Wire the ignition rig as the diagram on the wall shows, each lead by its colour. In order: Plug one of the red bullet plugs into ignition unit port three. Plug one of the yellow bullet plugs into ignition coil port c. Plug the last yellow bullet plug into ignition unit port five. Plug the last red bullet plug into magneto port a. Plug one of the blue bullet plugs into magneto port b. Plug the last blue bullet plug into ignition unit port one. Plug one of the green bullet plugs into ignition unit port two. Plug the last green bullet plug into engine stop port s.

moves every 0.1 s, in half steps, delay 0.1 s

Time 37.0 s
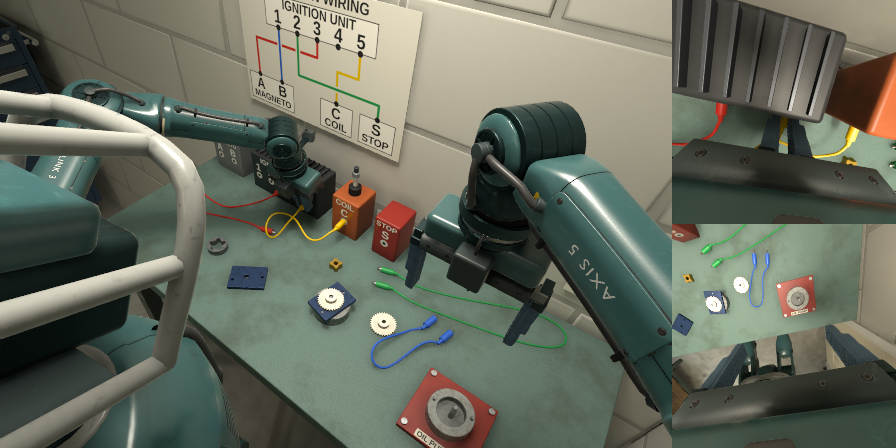C544 R539598317500600500579500439110e554556245 L488656424516597520580500440011e408585398

L500500500
L499500498e489490497
L499500498
hold
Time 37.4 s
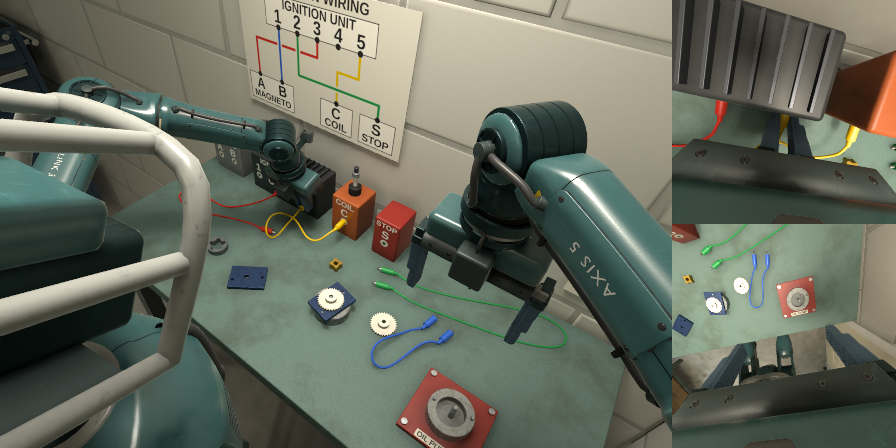C544 R539599318500600499579500439110e554556245 L488657424518596523580499440011e407583398

hold
L500500500500500500517
L501500502
hold
hold
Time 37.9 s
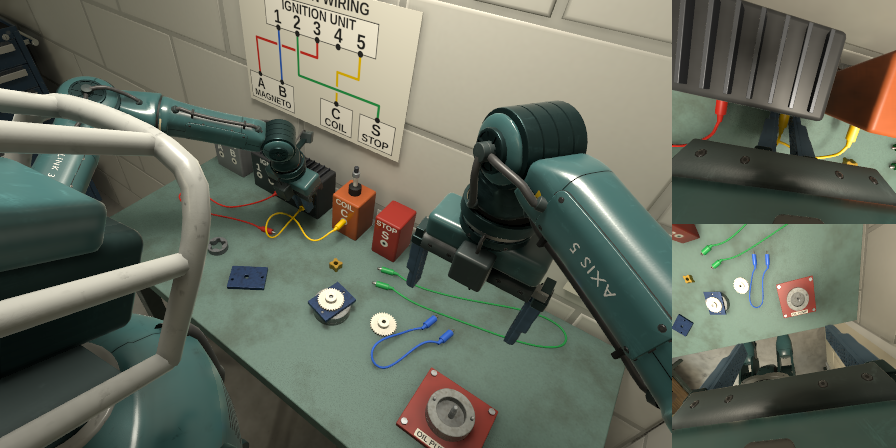C544 R539599318500600499579500439110e554556245 L488657424518596523580500440024e407583398

hold
hold
hold
L492470490
L483444482500506500500
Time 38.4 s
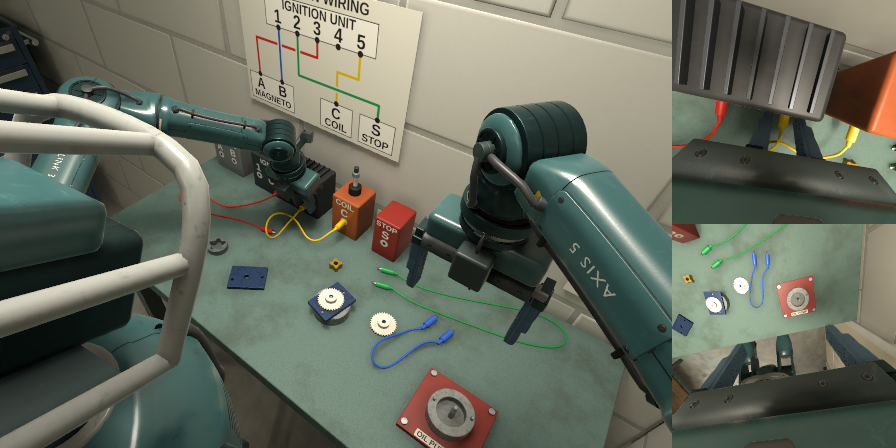C544 R539599318500600499579500439110e554556245 L487654423518596523580500440028e406582397

L468444479502528499500
L457460480504550498500
L453478485503562496500e421510493
L454490487501568497500
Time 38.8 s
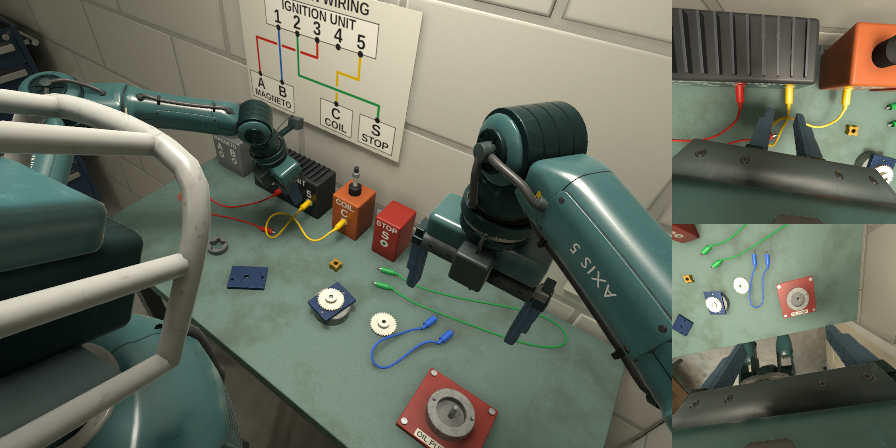C544 R539599318500600499579500439110e554556245 L479645419527595518556500417028e391582396

L455498488502570499500
L454502491504570498500
L453504489503570496500
L455510488500568496500e458526491
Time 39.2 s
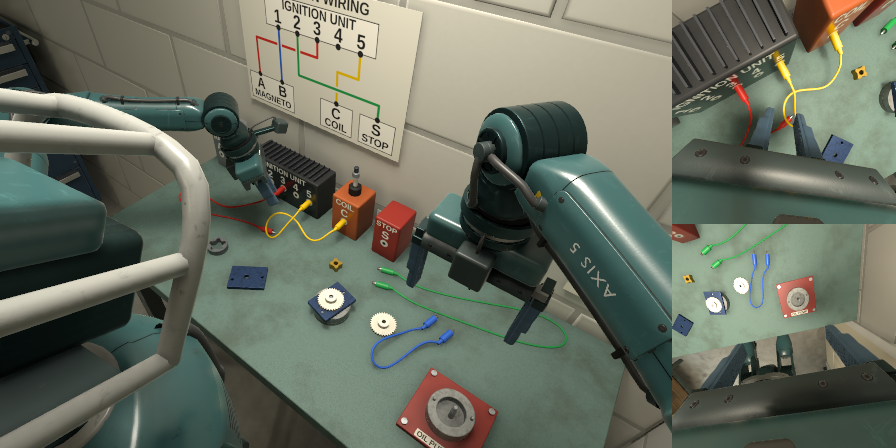C544 R539599318500600499579500439110e554556245 L469645416535594502507500400028e377589394

L458522489501566497500e471522493
L464536492501560497500e479522495
L479550495499542498500
L492554498500524500500
